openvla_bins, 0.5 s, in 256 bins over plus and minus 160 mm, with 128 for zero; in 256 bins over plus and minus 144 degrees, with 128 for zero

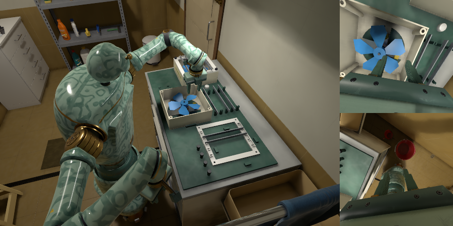R -37 275 654, 4 69 73, -53 63 -57, 38. L 132 -128 1061, 1 62 78, 95 -26 19, 50. Base. Camera 1659, -4 -68 -73

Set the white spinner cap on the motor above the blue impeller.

128 128 128 128 128 128 88 186 68 199 129 126 127 107 128 128 128
